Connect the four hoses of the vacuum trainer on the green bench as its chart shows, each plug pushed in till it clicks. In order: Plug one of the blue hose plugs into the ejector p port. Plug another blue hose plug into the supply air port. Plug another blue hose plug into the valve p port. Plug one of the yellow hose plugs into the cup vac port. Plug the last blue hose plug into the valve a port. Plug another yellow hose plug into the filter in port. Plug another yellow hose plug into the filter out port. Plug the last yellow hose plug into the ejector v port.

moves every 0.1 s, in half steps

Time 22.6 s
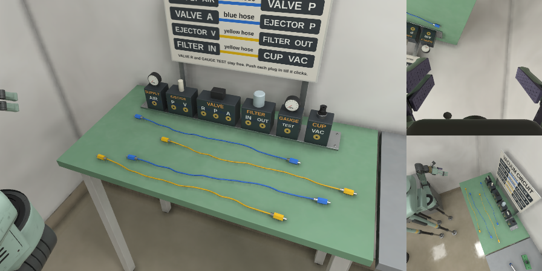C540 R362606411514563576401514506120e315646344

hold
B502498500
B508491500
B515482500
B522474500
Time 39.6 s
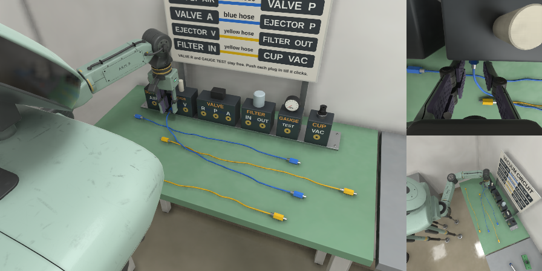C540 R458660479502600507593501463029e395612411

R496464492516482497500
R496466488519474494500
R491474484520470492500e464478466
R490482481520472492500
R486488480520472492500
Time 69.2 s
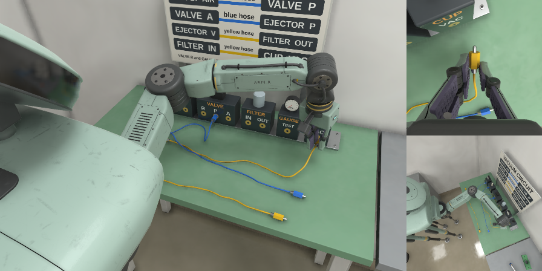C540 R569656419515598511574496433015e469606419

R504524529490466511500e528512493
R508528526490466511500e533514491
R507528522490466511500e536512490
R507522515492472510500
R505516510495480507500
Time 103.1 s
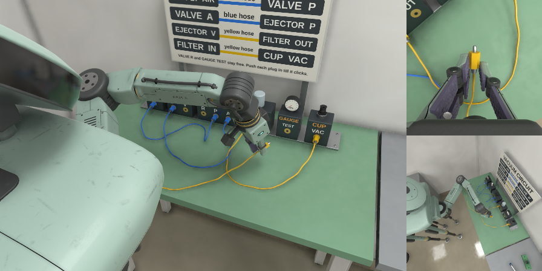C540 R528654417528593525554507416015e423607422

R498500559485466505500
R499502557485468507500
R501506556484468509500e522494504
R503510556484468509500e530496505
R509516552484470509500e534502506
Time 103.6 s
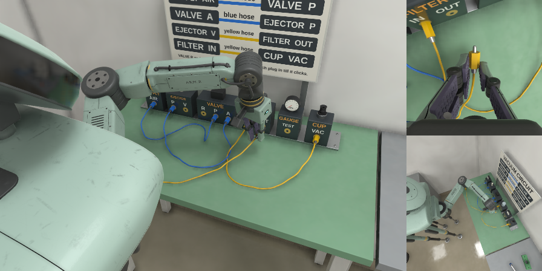C540 R528656432514598517576500435015e429607423

R510526548482468508500
R511526540484470509500
R511524534486472510500
R510520525488474509500
R507514517491482507500
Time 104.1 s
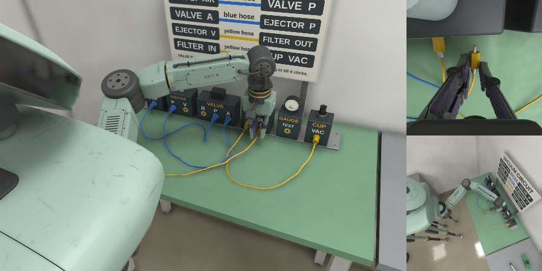C540 R531663442503600505590499457015e439610425

R505506510496490505500
hold
hold
hold
R502502507501496498500
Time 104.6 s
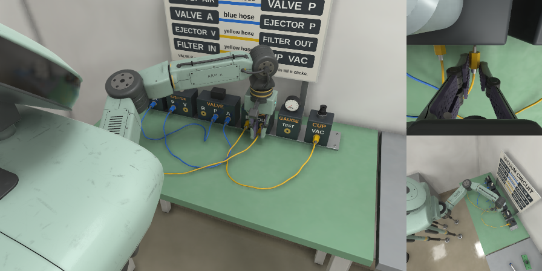C540 R531663443501600504592500460015e442611425

R503502514501494498500
R505502515
R505500510
R505500510
R505500510
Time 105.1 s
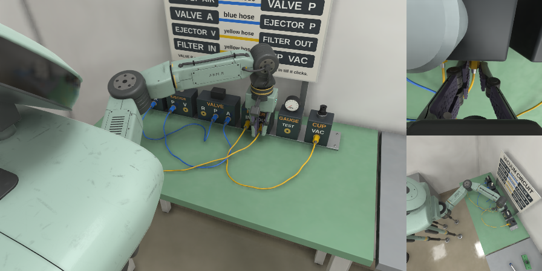C540 R532663446502600504593500462015e443611425

R506500513
R507500515
R508500518e507496498
R508500518e505492498
R506500513
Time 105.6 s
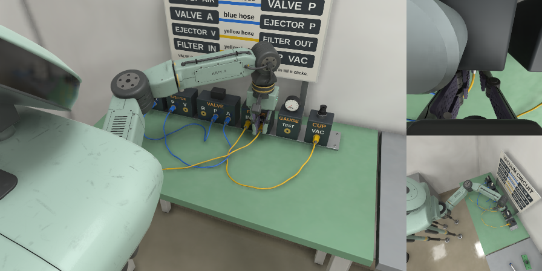C540 R533663447501600502593500462015e445611425

hold
R504502508
R501502503
R498502499
R497500497
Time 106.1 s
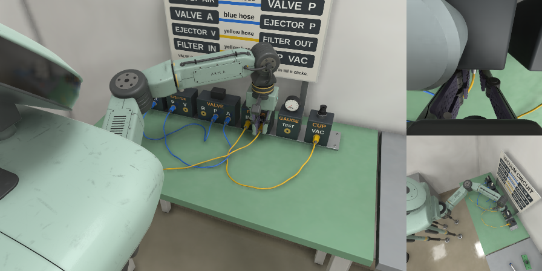C540 R533663447502600504593500462015e444611425

hold
hold
R499500497498498499514
hold
R499500497499500502500
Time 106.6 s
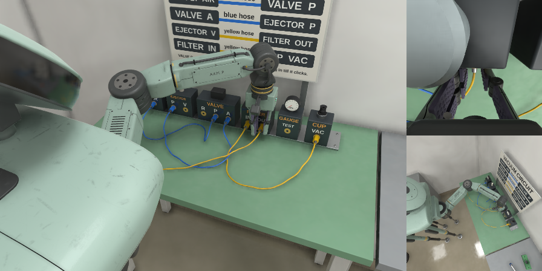C540 R533663447503600504593499463021e444611425

hold
hold
hold
R500496500501500498500
R500488500
R496476494503496497500
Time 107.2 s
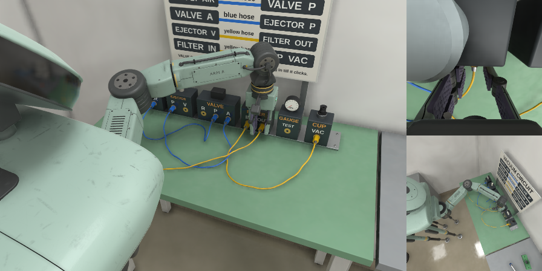C540 R533662447502600504593499463029e444611425

R493466485509490493500
R482464472513482488500
R469466463512476483500e430472487
R450472463513472481500
R429480466513472481500
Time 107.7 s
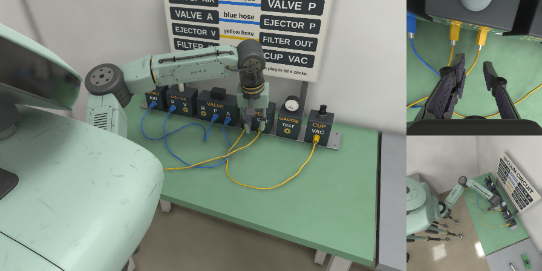C540 R526653439512598516597491479029e429604422

R412488472512472483500
R404496482512470483500e385496460
R400502489512470485500e388496451
R397502490509470488500
R398500493505470493500
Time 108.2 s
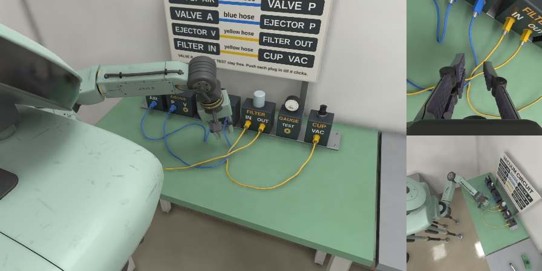C540 R503652434520593532598478502029e398603410

R396500492499468497500
R396500492496468499500e423502438
R396502492496468499500
R396502492497468501500
R395500492497468501500
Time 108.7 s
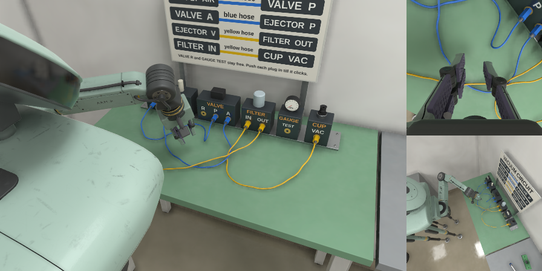C540 R472652431512592537591475533029e377606393

R395500492497468501500e441510423
R396500492497466503500e448502421
R396500492496466505500e457502425
R394500493495466507500e461502424
R396500494496466505500e466504424
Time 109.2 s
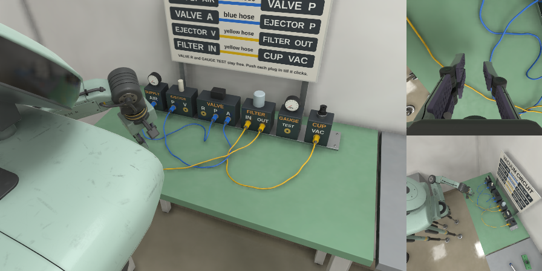C540 R444652429499593537577477560029e363608371

R398504493499466504500e469510423
R401508492499468502500e470518423
R403514492501468498500e474524420
R417516495503470497500
R432518494504470495500
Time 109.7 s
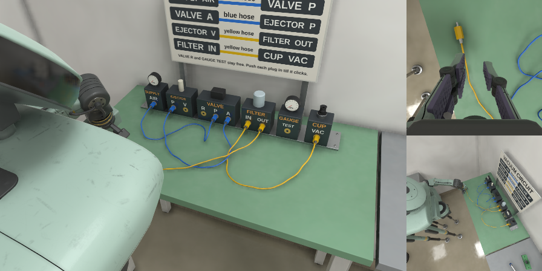C540 R418655427489593535556476580029e355614350

R453516496502476494500
R469510497501484496500
R483504500501490498500
R494502500
hold
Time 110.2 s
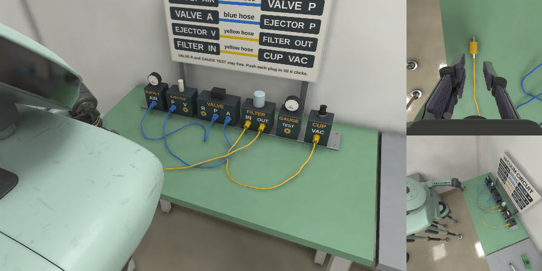C540 R410657426487593535543474586029e354618343

hold
hold
R498504506492500497500
R495510513484500496500
R492522521477500494500
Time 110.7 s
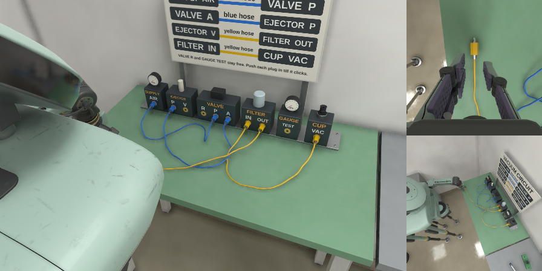C540 R410659428489596527543480588029e354617346

R492530523471500492500
R494538521469500491500e509498550
R496542518470500494500e508504548
R496538511480500497500e505512534
R498530506488500498500e502510518
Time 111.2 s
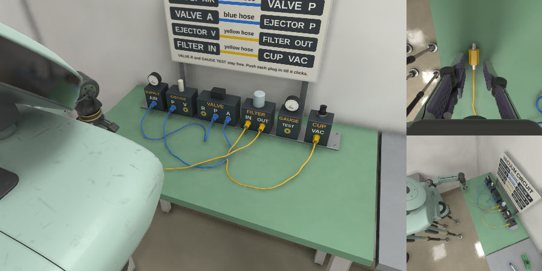C540 R408669432495600504542499591029e356619358

R500520500494500498500
R501514498
R500506500
hold
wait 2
R500500500500500500471
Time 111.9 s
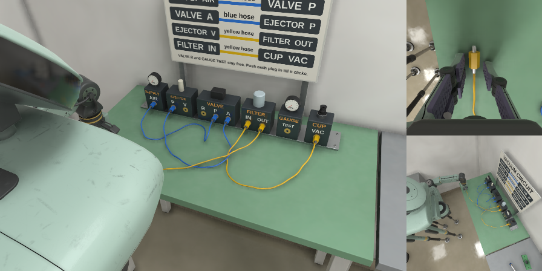C540 R408671432496600502542500591029e356620359

hold
hold
hold
hold
hold
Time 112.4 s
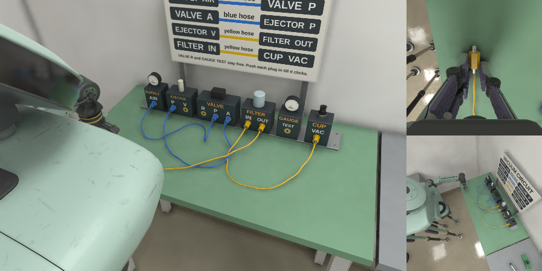C540 R408671432496600502542500591015e356620359

hold
hold
R500494500
R500484500502500501500
R504468501506506502500
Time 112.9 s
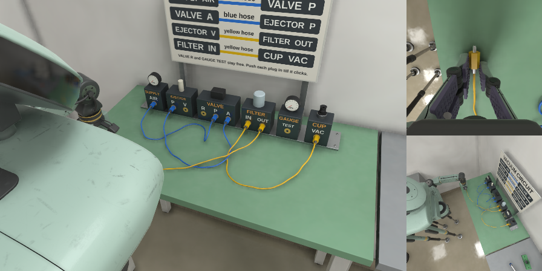C540 R408669432496600503542499591015e356619359

R511452504509514503500
R519446507515522505500
R528450512517528506500
R536462517519532507500e507484511
R546472521519532507500e508486518
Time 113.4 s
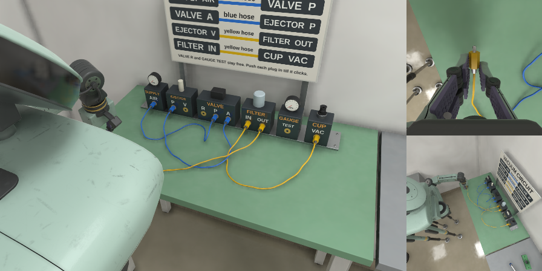C540 R415656436493598519563489577015e357615360

R549480524519532507500e507494522
R551490525521532508500e506502524
R552496525521532508500e506502524
R554500526517534506500
R556500529511536506500
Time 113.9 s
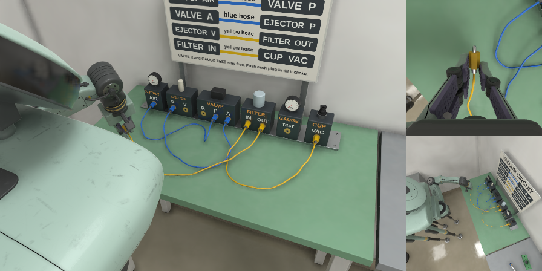C540 R429654443495593537584484552015e360614367

R557500531506536506500
R561500533504536508500
R562500533501536509500e529490555
R561500533499536508500e533488555
R559500532495534507500e535494555
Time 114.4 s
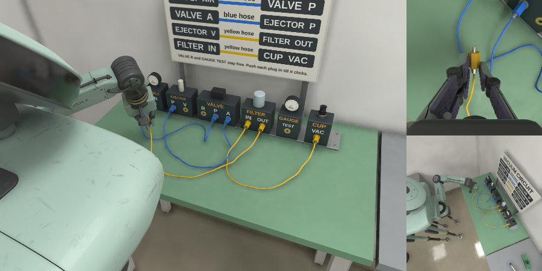C540 R446655452501592538597491521015e367613382

R557500531489534507500e542494560
R555500531485534507500
R550504531482532508500
R551510536482534508500
R546516538482532508500
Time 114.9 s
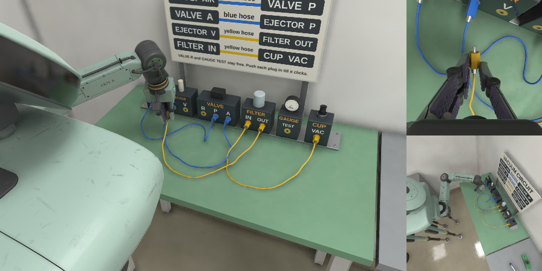C540 R460656461504597522599499490015e380612399

R539524538483532507500
R531528537483532507500
R523526532483532505500e545508535
R515520524487526506500e537504526
R510514519490518503500e530506522
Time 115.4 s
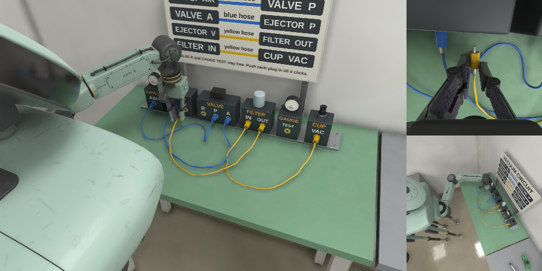C540 R467662469502600506593500463015e393615411

R505508510495510502500
R501502504
R500500500500502500500
hold
hold
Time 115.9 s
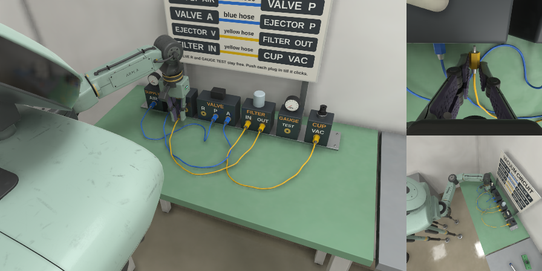C540 R467663470502600504592500460015e395616412

R504500508
R507500515500498500500
R507500517
R504500512
R505500510
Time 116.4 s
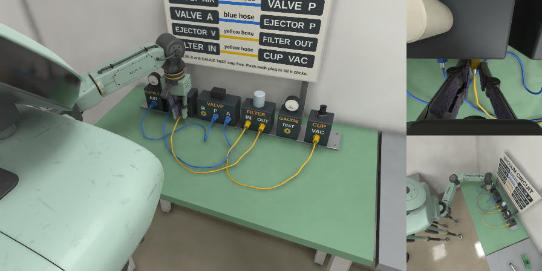C540 R468663473502600504592500461015e398616414

R507500511
R506500513
R507500515
R508500518
R508502518
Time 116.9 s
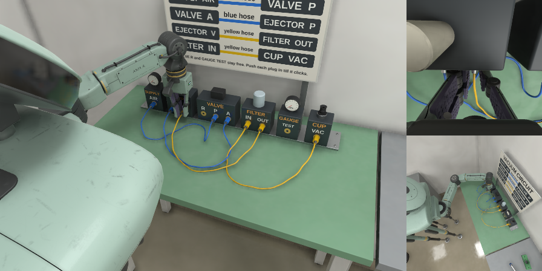C540 R469663475501600502592500461015e401616416

hold
hold
R504502508
R501502503
R501500498
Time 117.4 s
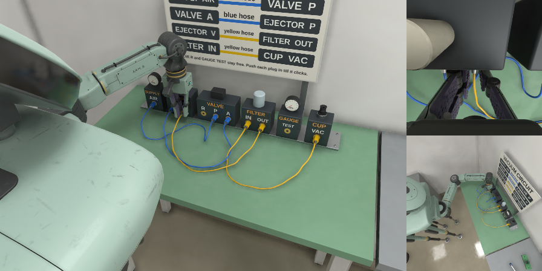C540 R469663475502600504592500461015e400616415

R499500496
hold
hold
R499500497500502500525
hold
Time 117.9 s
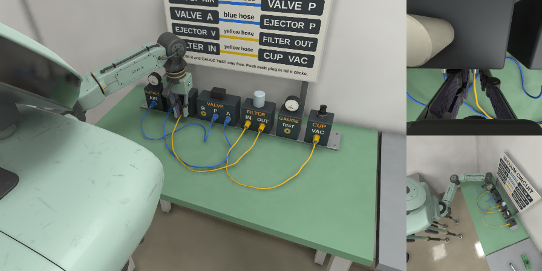C540 R469663475502600505592500460017e400617415

hold
R501500498
hold
R500500500
R500498500
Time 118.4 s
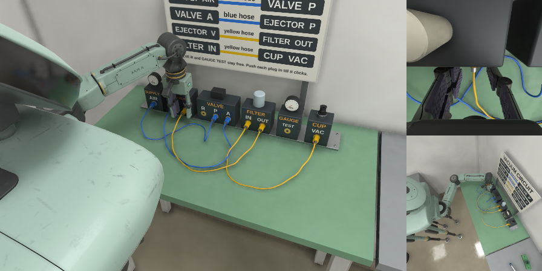C540 R469663475502600504592500460040e399617415

R500486500502498501500
R499468497506498500500e495478492
R496448492516500497500e478468479
R494434487527502495500e459466466
R492434480534500493500e451470459
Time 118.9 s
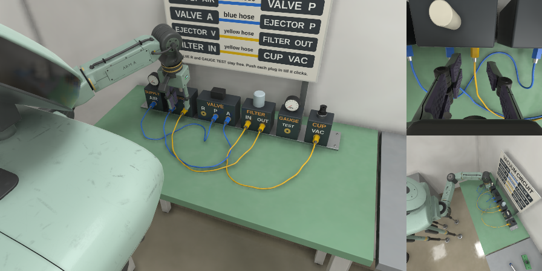C540 R468651473504598520592504461040e395611411

R490436475536500494500e447474453
R485436465532500495500e449474452
R480438455525500496500e454476451
R477448447513500498500e463480457
R476460444504500501500e471482462
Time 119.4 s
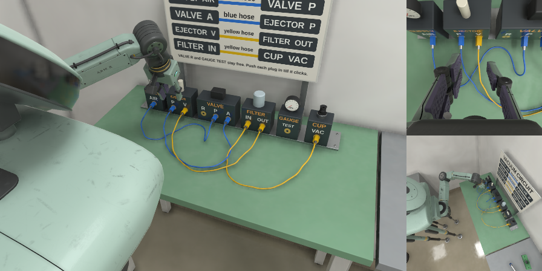C540 R464636463507591541592510463040e382604398

R477478447497500503500e475488470
R476492449e476496472
R480500455e479500475
R485502465497500501500
R489502477
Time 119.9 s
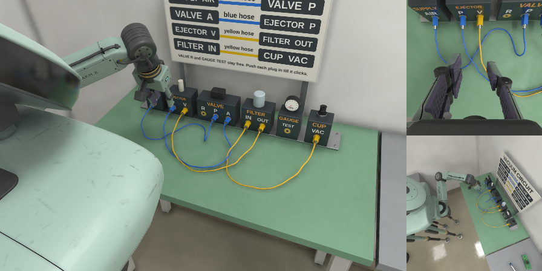C540 R458633449505591541592511463040e376603390

R492500487497500501500
hold
hold
hold
hold
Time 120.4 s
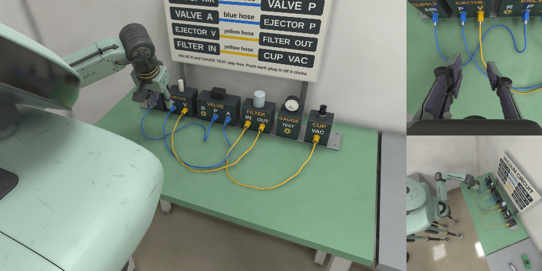C540 R458633448505592540592511462040e375603389

hold
hold
hold
hold
hold
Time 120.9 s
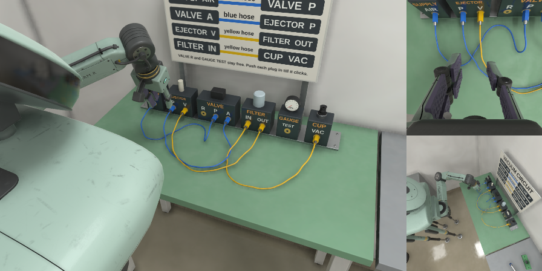C540 R458633448505592540592511462040e375603389

done
